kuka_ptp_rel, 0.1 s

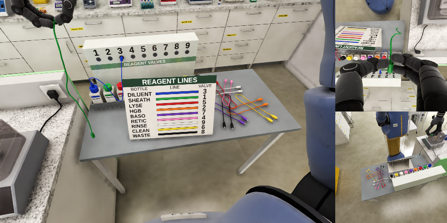R joints 141 1 -113 92 -69 48 99, 673 164 1320, 4 -4 -100, 18 98 -3, 5, tips 0 -16 158, 15 8 161, -15 14 160. Torso joints 696. Base. Camera 131 -21 1507, 62 -16 -77, -25 -97 0

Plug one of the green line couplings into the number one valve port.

PTP_REL {A1 0.00, A2 0.07, A3 0.55, A4 0.54, A5 -0.08, A6 -0.16, A7 0.65}
GRIP(0.0)
